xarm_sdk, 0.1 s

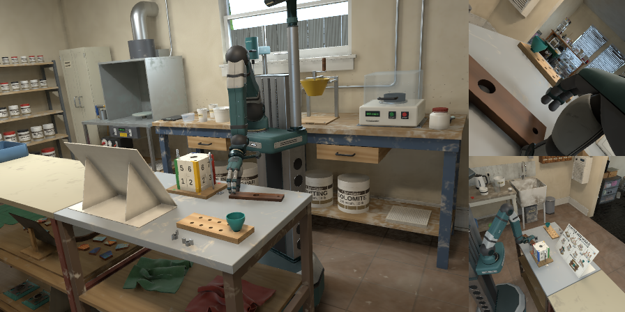R 420 306 850, 28 22 -93, 73 58 36, 64, tips 15 8 125, 24 86 125, 7 86 125. Base. Camera 1182 1421 1346, -55 -79 -26, -81 59 -8
arm.set_servo_cartesian([420.3, 306.4, 849.7, 159.2, 0.0, 128.6])
arm.set_gripper_position(562)
arm.move_thumb(15.0, 7.5, 124.5)
arm.move_index(23.7, 86.3, 125.5)
arm.move_middle(6.7, 85.8, 125.3)
base.move(0.0, 0.0, 0.0)

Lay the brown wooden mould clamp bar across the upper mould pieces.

arm.set_servo_cartesian([438.6, 315.2, 849.6, 159.2, 0.1, 128.1])
arm.set_gripper_position(566)
arm.move_thumb(15.0, 6.9, 124.6)
arm.move_index(23.7, 86.5, 125.5)
arm.move_middle(6.7, 86.0, 125.3)
